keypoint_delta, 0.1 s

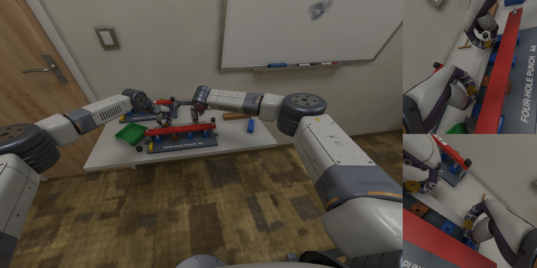R -31 464 587, 1 100 0, -20 0 98, 19, tips 15 30 124, 24 63 125, 6 63 124, -10 41 58, -21 40 53. L -188 465 562, -1 100 0, -56 0 -83, 18, tips 15 -29 124, 24 -63 125, 5 -62 125, -9 -40 59, -21 -39 53. Base. Head -9 44. Camera 517, 0 69 72, 100 0 0

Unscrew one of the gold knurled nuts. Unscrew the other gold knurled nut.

R501500501502500517493500483t502519494i498490497m500494498r500500499l500500499 L500500500515500509485500491t502487496i498507498m500505498r500499498l500499499 B500500500
